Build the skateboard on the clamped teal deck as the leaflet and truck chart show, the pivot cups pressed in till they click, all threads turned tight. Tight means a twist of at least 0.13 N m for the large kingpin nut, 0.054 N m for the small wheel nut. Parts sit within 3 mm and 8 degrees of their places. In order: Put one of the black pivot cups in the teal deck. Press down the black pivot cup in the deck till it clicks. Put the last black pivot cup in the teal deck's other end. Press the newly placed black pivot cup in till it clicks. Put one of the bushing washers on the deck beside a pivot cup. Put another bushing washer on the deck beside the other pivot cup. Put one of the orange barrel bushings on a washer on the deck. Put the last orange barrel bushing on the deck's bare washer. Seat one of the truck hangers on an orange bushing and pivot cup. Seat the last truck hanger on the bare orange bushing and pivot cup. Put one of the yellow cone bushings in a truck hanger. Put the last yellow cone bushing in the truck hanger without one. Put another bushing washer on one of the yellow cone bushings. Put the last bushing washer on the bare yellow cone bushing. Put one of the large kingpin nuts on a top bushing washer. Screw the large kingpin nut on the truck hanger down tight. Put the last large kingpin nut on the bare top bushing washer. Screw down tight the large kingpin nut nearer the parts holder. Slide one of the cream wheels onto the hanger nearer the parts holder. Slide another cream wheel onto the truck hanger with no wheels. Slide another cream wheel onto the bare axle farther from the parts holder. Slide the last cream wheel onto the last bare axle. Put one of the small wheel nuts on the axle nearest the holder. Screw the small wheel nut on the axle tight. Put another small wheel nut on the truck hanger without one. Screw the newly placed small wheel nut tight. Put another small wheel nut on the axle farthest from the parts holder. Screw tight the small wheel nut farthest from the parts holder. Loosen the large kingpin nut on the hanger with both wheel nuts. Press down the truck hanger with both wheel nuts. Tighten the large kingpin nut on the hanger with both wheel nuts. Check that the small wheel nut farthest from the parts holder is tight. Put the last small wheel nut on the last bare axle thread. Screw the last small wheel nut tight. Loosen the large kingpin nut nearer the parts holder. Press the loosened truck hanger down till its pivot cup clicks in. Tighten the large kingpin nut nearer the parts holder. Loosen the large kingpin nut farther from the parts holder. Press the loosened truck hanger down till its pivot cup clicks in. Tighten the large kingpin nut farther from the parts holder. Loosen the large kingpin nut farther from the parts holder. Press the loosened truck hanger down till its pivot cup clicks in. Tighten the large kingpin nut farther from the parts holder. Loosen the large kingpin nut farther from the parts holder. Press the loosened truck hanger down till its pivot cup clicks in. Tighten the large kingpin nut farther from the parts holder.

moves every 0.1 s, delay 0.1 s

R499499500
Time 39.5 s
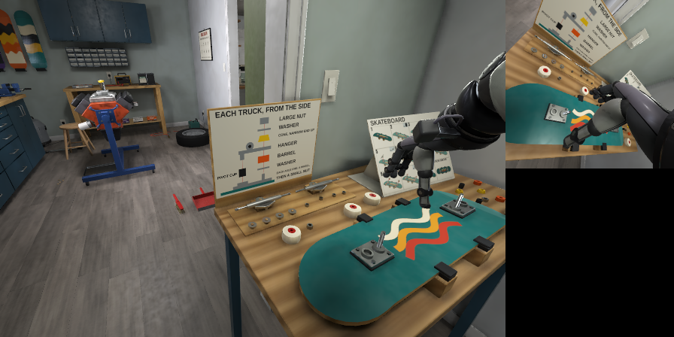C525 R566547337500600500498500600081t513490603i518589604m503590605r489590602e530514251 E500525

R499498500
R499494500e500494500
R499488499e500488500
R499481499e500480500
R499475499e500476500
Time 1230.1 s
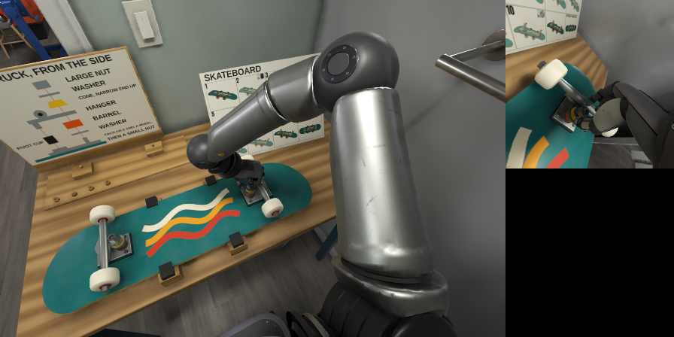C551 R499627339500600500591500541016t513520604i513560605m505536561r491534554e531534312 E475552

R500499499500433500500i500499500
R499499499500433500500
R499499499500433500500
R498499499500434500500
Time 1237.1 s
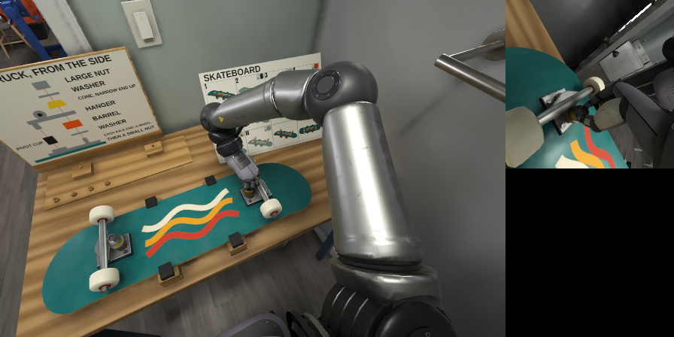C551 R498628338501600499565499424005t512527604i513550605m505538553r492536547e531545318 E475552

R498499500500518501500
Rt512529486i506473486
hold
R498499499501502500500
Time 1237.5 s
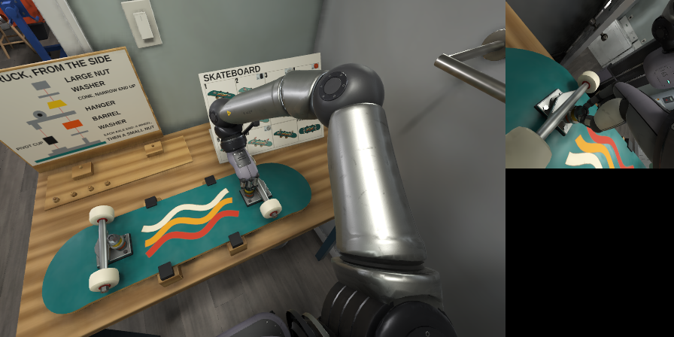C551 R498628338501600499547499412005t510527604i514550605m505538553r492536547e533546319 E475552

hold
hold
hold
R498499500501495501500t507516495i502485495
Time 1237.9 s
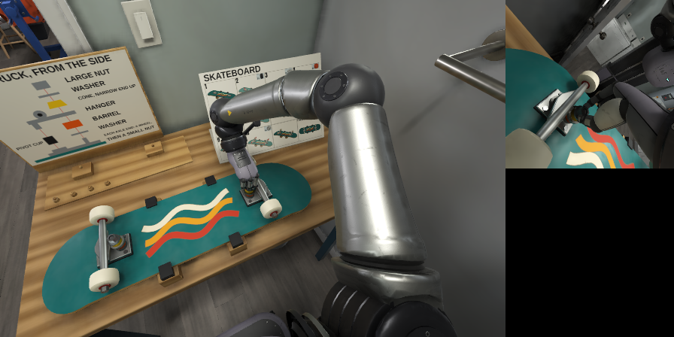C551 R499628338501600499545499411005t511527604i513550605m505538553r492536547e533546319 E475552

R498499500501491501500t500501500i500499500
R498498499501487501500t500498500i500501500
R498499499500486501500t500497500i500502500
R498499499500485500500t500496499i500503499
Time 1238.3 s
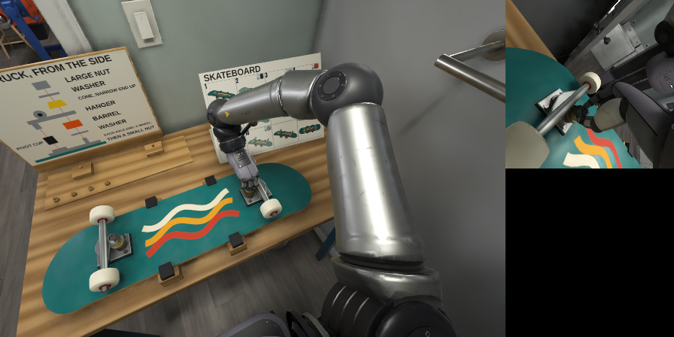C551 R498627338500600500554499416008t510525604i513553606m505538553r492536547e533546319 E475552

R500500500500483500500t501494500i500505499m500500502r500499502
R500499500501470500500i500506499m500498504r500499504
R501499500501454500500t502498501i500504500m500498506r500499505
R500498499501442500500m500499506r500499505
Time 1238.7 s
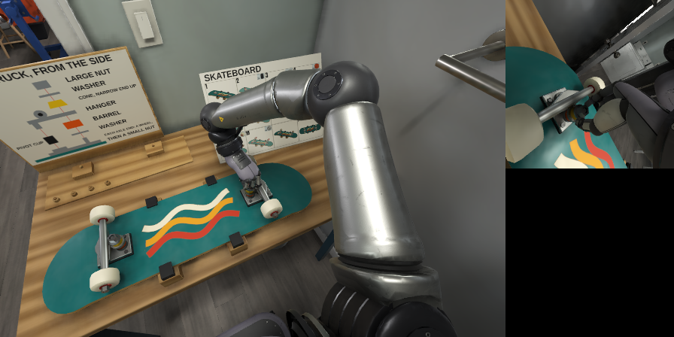C551 R499628338500600500573500432015t511520604i513558605m505537555r492535549e531545318 E475552

R500498499500437500500m500500505r500499504
R499499499500435500500m500501504r500499503
R500499499500435500500r500500502
R500499499500435500500i499499500
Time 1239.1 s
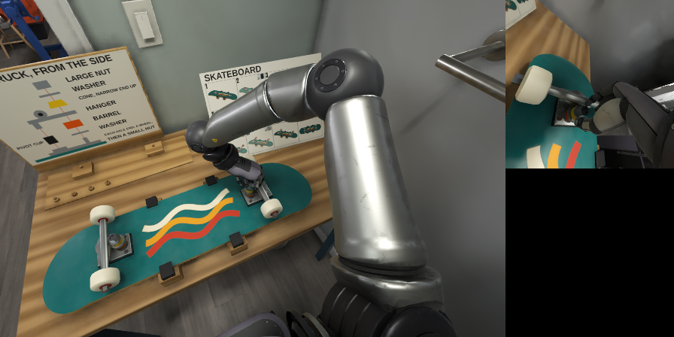C551 R499627339500600500600500497015t512520605i513559605m505536562r492534554e530540316 E475552

R500499499500436500500
R499499499500435500500
R499499499501435500500
R499499499501435500500
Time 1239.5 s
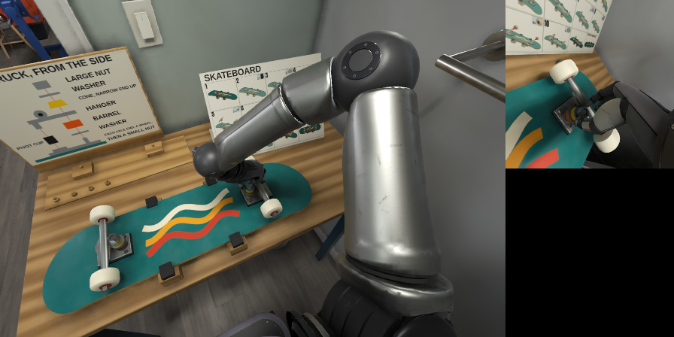C551 R499627339500600500575500566015t512520605i512559605m505537562r492534555e535534313 E475552

R499499499501439500500
R499499498500457500500
R499499498500476500500
hold
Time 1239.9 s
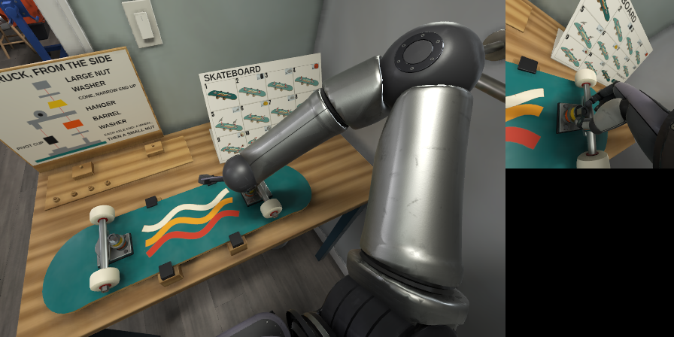C551 R498627339499600500522500598015t512520605i512559605m505537562r492534555e547531310 E475552

hold
hold
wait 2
R500500500500501500500t500505500i500496500
R500501500500502500500t500506500i500495500
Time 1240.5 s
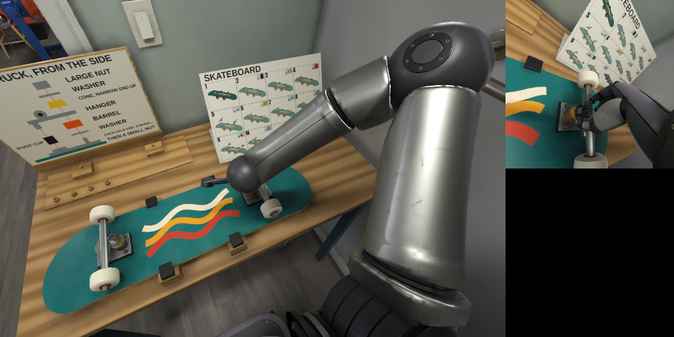C551 R499627339499600500517500598015t512520605i512559605m505537562r492534555e549531309 E475552

hold
R500500500500502500500t500505500i500495500
R499499500500502500500t501500500i500495500
R499499500500504499500
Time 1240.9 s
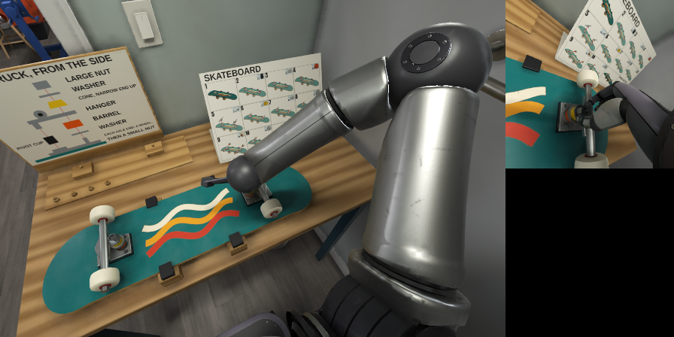C551 R499628339499600500519500598008t512525605i513554605m505537562r492534555e548531309 E475552

R499500500500513499500t500503499i500499499
R500500499500523500500t501515496i502489496m500500499r500500499
R499500499501532500500t503526490i504479491m500500497r500500497
R499499499501535500500t505532485i506473486
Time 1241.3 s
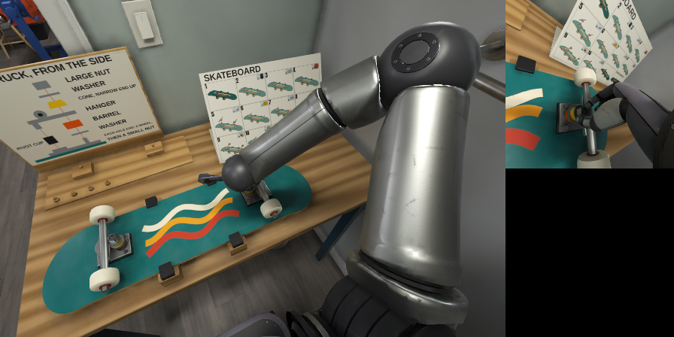C551 R499628339500600500531500595006t512525605i513551605m505537562r492534555e545531310 E475552

R499499499500527499500m500500497
Rm500500497r500500498
R500499498500506500500r500500498
R501499498t511530486m500500497r500500498
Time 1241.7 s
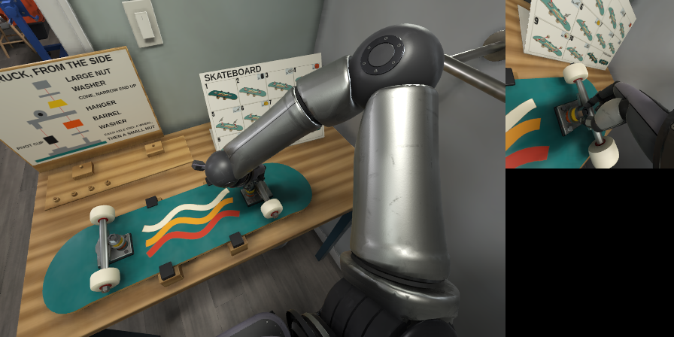C551 R499628339500600500560500580004t507527604i513550605m505537559r492534552e539532311 E475552

hold
Rt512530486m500500497r500500498
R501499498500501500500
R501499498500503500500t513530485m500500498r500501498
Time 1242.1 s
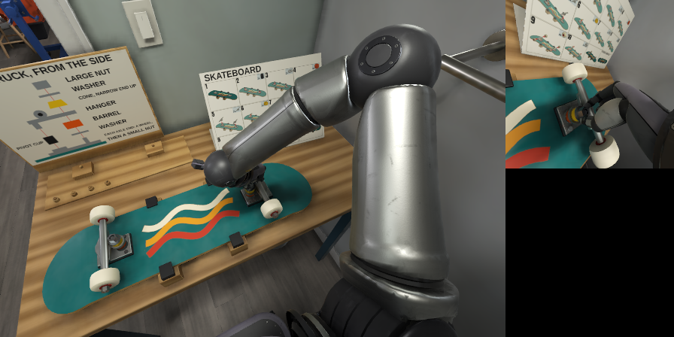C551 R499628339500600500561500579004t507527604i513550605m506537556r492534550e539532311 E475552

R501499498500504500500
R500499498500505500500
R500499498500505500500t513531485i505475487m500501499r500501499
hold
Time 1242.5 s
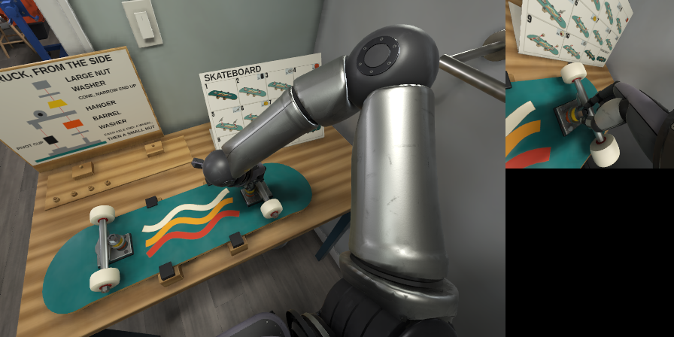C551 R499628339500600500564500577004t507527604i513550605m506537554r492535548e538532311 E475552

Rt514531485
hold
hold
R500499499500502500500t515531485
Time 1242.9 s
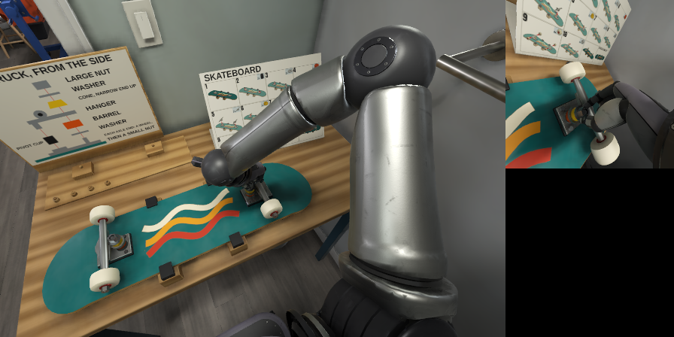C551 R499628339500600501566500575004t507527604i514550605m506538553r492536547e538532312 E475552

R500499499500504500500
R500499499500506500500
R500499499500506500500t516531484
R500499499500505500500
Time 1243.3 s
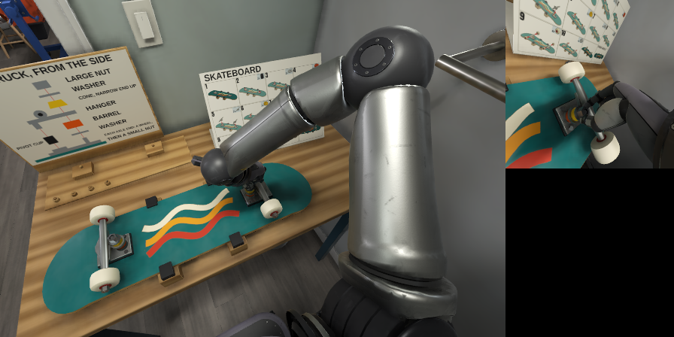C551 R499628339500600501568500573004t507527604i514550605m506538553r492536547e537533312 E475552

hold
hold
Rt517532484
hold
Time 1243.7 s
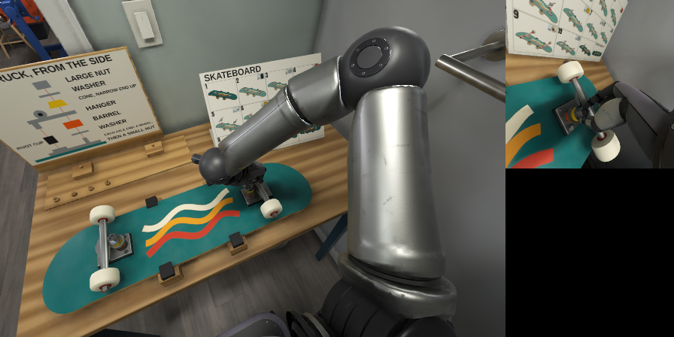C551 R499628339500600501571500571004t507527604i515550605m506538553r492536547e537533312 E475552

Rt518532484
hold
hold
R500499499500502500500
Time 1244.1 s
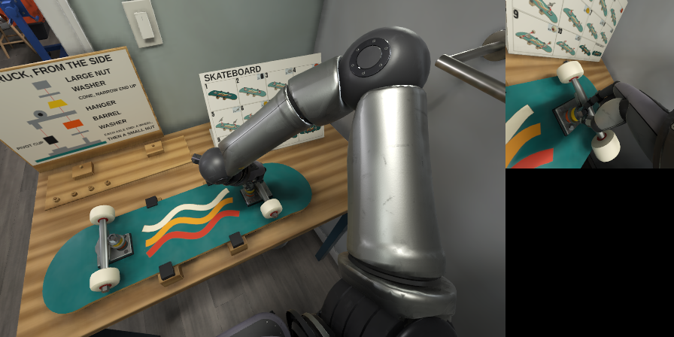C551 R499628339500600501571500571004t508527604i515550605m506538553r492536547e537533312 E475552

R500499499500504500500
R500499499500506500500
R500499499500507500500
hold
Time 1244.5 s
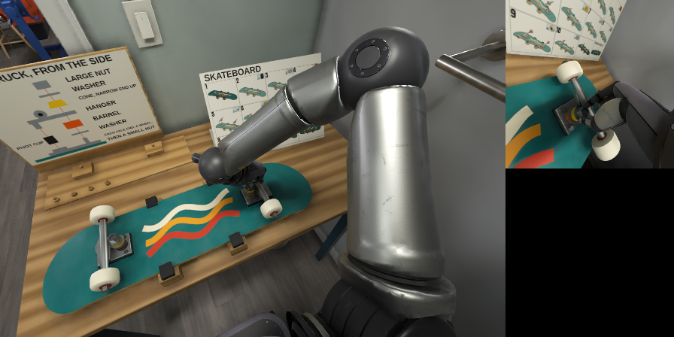C551 R499628339500600501572500569004t508527604i515550605m506538553r492536547e536533312 E475552

hold
hold
hold
hold
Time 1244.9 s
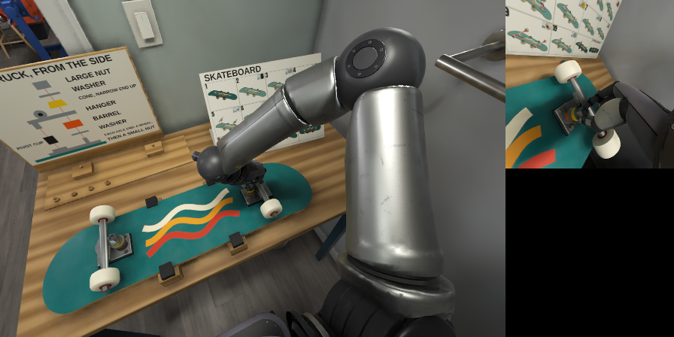C551 R499628339500600501575500566004t508527604i515550605m506538553r492536547e536533312 E475552

hold
R500499499500503500500
R500499499500505500500
R500499499500507500500
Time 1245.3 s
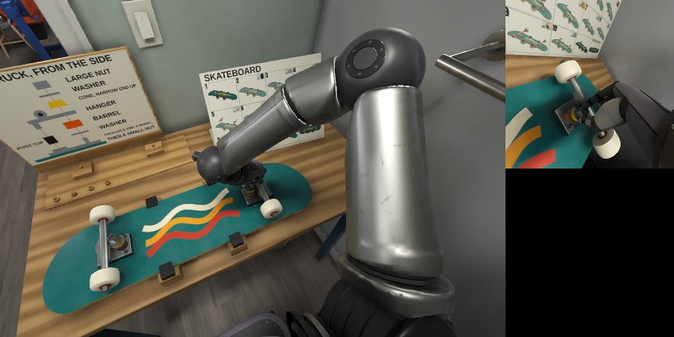C551 R499628339500600501575500566004t508527604i515550605m506538553r492536547e536533312 E475552

R499499499500507500500
hold
hold
hold
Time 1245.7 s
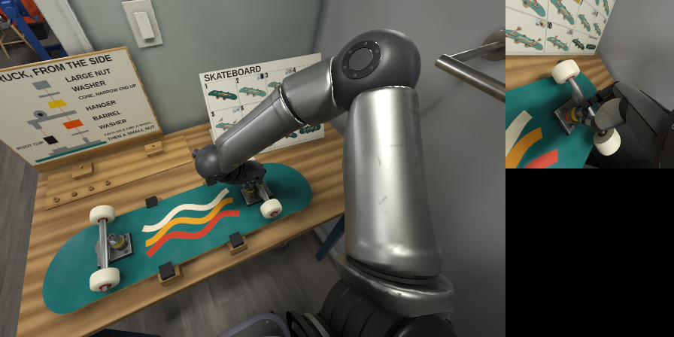C551 R499628339500600501579500561004t507527604i515550605m506538553r492536547e535534313 E475552

R500499499500503500500
R500499499500505500500
R500499499500507500500
R499499499500507500500
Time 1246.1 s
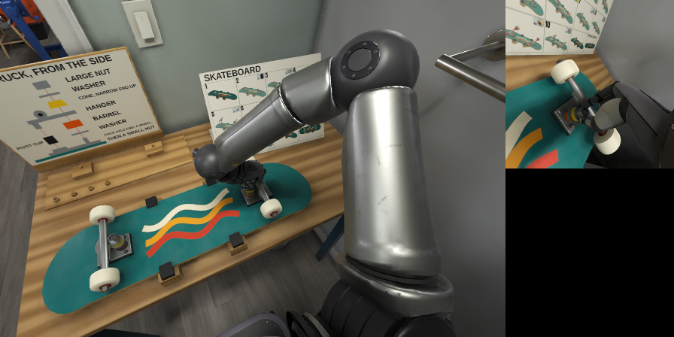C551 R499628339500600501581500559004t507527604i515550605m506538553r492536547e535534313 E475552

hold
hold
hold
hold
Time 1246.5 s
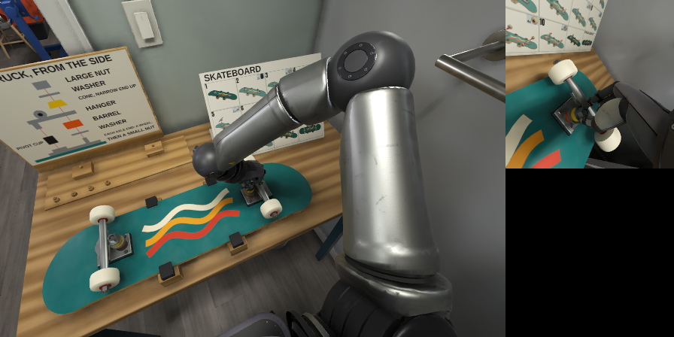C551 R499628339500600501583500555004t506528604i515550605m506538553r492536547e534534313 E475552

hold
R500499499499496500500t512519494i501485494
R500499499499492500500t501502500i500499500
R500499499500488500500t500499500i500501500
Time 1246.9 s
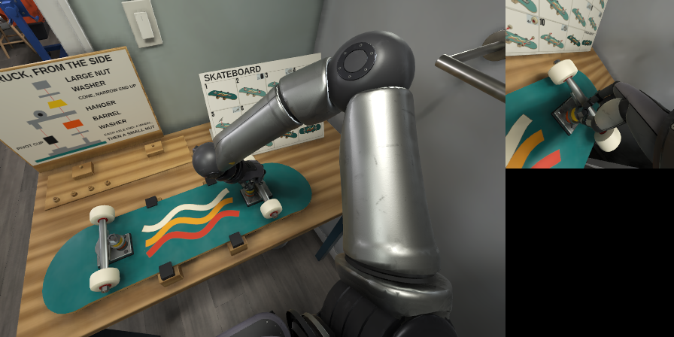C551 R499628339500600501583500556004t506527604i515550605m506538553r492536547e534534313 E475552

R500499498500487500500t500498500i500503500
R500498498500486500500t501497500i500504500
R500498498500488499500t503492500i500508500m500499502r500499502
R499498499500491500500t505493500i499509500m500499505r500499504
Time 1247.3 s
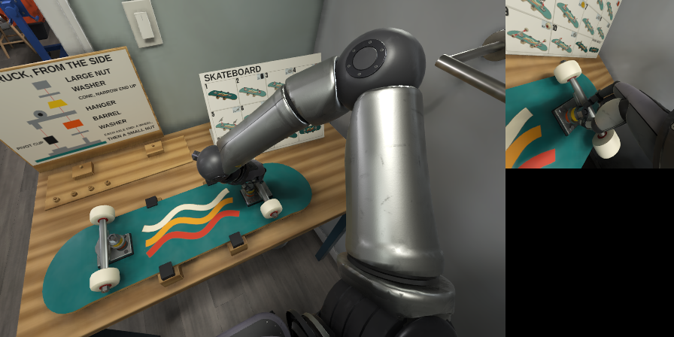C551 R499628339500600500574500567008t506525604i515553605m506538553r492536547e536533312 E475552

Rt505495500i498505500r500499504
Rt504499500m500500505r500499505
Rm500500505r500499504
Rt502501500r500499504
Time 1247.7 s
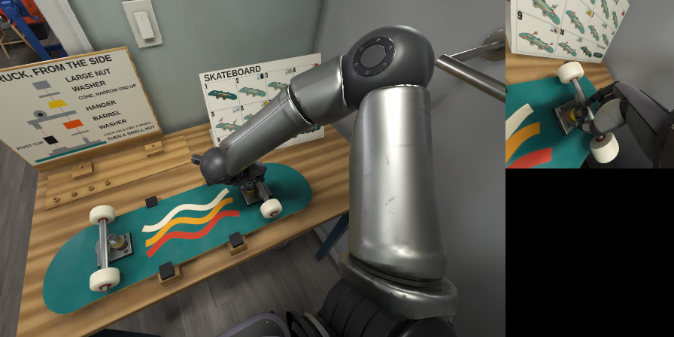C551 R499627339500600500568500573018t511518604i513560605m506537558r492534552e537532312 E475552

hold
R500493499t501491500i500509500
R500481499t501482500i500518500
R501473497500502500500t500480500i500520500
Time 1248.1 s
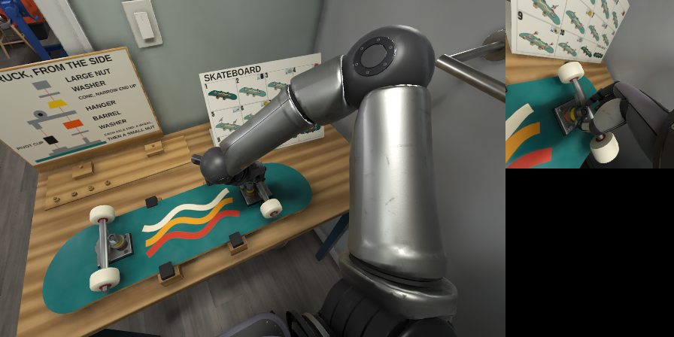C551 R499627339500600500568500573019t512518604i513561605m506537562r492533555e538532312 E475552

R503474494500504500500t500486500i500513500
R509482488500509499500
R517491480500515499500
R525496471500522499500
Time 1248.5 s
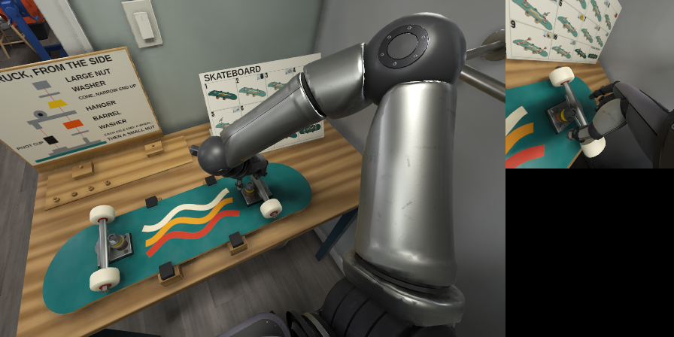C551 R500619338500600500571500570047t513499604i513580605m506537562r492533555e541528309 E475552

R532498464500528500500
R531500464500528500500
R526503470500523500500
R517504479500516499500
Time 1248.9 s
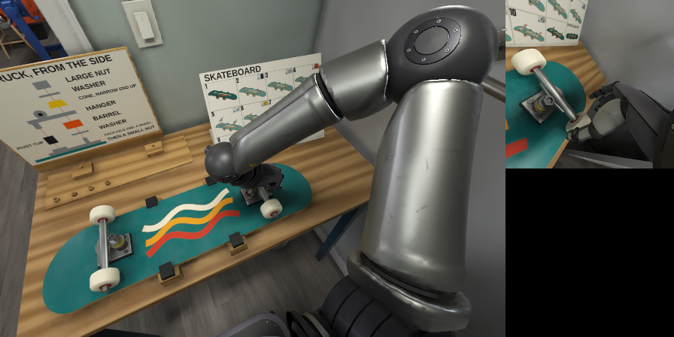C551 R510618328499600500588500548048t513498604i513580605m506537562r492533555e545527306 E475552

hold
R503501495
hold
hold
